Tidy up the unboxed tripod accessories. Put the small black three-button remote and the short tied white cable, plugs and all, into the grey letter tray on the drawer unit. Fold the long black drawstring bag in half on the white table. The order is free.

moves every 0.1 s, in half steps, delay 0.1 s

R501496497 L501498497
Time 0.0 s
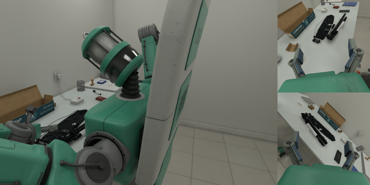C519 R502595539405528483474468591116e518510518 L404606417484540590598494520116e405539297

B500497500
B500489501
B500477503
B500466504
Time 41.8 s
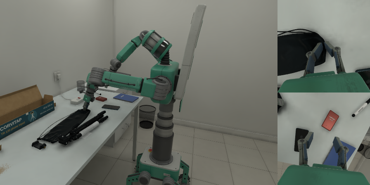C519 R440625643467594507519500598060e519519664 L403661594469595508524500597007e447573517

hold
hold
hold
L504498499
L502486495
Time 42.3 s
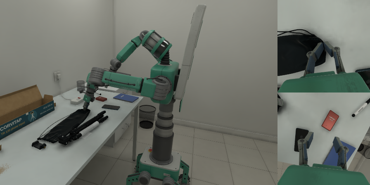C519 R440625643467594507519500598060e519519664 L403661594469595508524500597003e447573517

L502466489
L498438479
L497414471
L495408459502500499500
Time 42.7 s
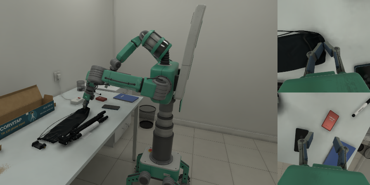C519 R440625643467594507519500598060e519519664 L402654591469595508524500597003e447569514

L491414448503500497500
L488428434505500496500
L483438423507500497500
L482450415510500498500
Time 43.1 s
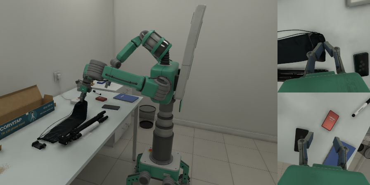C519 R440625643467594507519500598060e519519664 L400634578471595511524496597003e449558495

L481456413510500498500
L480458414509500496500
L482462419507500497500
L487470439506500498500
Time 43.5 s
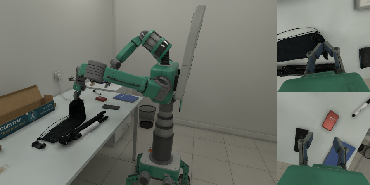C519 R440625643467594507519500598060e519519664 L395626561472594518524489596003e452557480

L494480462504500499500
L498490484
hold
hold
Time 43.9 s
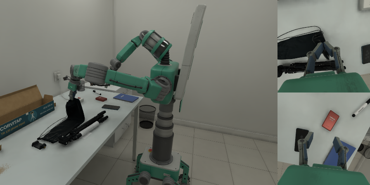C519 R440625643467594507519500598060e519519664 L393622551473594521524486596003e455557471

hold
hold
L503494503
L504494505
hold
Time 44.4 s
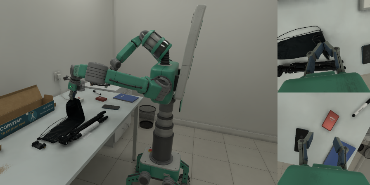C519 R440625643467594507519500598060e519519664 L393622551473594521524486596003e455557471

hold
hold
L498500484502500499500
L494504462506500498500
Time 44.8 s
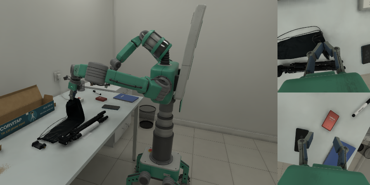C519 R440625643467594507519500598060e519519664 L393622552473594521524486596003e455557471

L488508434511500496500
L481512413513500495500
L479516401515498494500
L479516401515498494500
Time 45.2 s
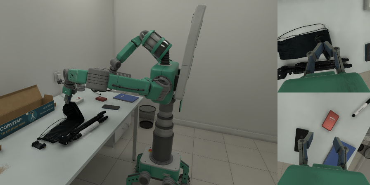C519 R440625643467594507519500598060e519519664 L389625536477593528523477594003e459562460

L479518401513500495500
L480524405511500496500
L481532407511498496500
L483542410509498496500
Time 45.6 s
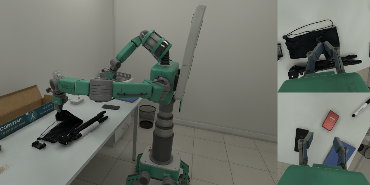C519 R440625643467594507519500598060e519519664 L384630514480590538522466592003e465570447

L482552415508500499500
L482560421508500499500
L485566427506500500500
L489566432504500500500
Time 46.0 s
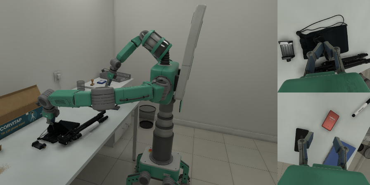C519 R440625643467594507519500598060e520519664 L379643495482588544521460589003e468578442

L490558442504500499500
L492548456
L496532474
L501518485499498503524
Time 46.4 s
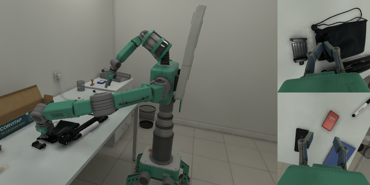C519 R440625643467594507519500598060e520519664 L377656483483587546520457588003e467585443

L502504495
L502498499500500500500
hold
hold
